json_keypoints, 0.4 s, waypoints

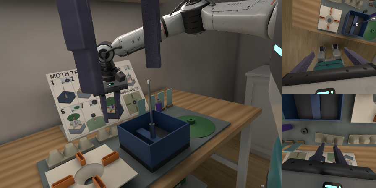R 609 -296 83, 15 -8 -99, 47 88 0, 39. L 303 -35 328, 0 0 -100, 0 -100 0, 128. Camera 169 149 364, 52 -80 -30, -85 -52 -10
{"right": {"points": [591.1, -286.5, 201.6, 595.6, -321.8, 83.3, 623.0, -269.9, 83.4]}, "left": {"points": [303.4, -34.6, 448.4, 303.6, -108.9, 328.5, 303.2, 39.1, 328.3]}}

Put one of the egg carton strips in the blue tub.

{"right": {"points": [592.8, -286.5, 170.3, 597.6, -323.1, 52.5, 625.0, -271.3, 52.1]}, "left": {"points": [303.3, -34.7, 448.4, 303.5, -108.9, 328.5, 303.2, 39.1, 328.2]}}
